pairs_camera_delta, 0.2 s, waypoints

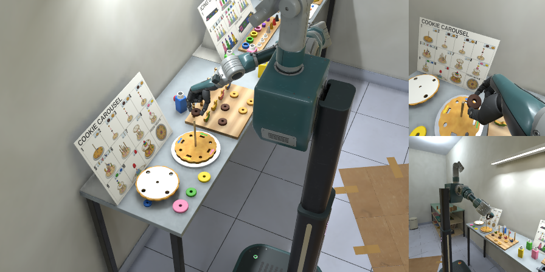R -30 -98 1964, -17 90 40, -89 -31 32, 19, tips 16 24 125, 15 71 125, 6 45 63, -10 43 56, -22 42 52. Base. Camera 1530, -2 -70 -72

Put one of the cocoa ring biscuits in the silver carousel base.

position x=-1 y=+4 z=-3 grip=-15 thumb thumb_x=+1 thumb_y=+8 thumb_z=-1 index index_x=+1 index_y=-8 index_z=-2 middle middle_x=+0 middle_y=+0 middle_z=+0 ring ring_x=+0 ring_y=+1 ring_z=-1 little little_x=+0 little_y=+0 little_z=+0
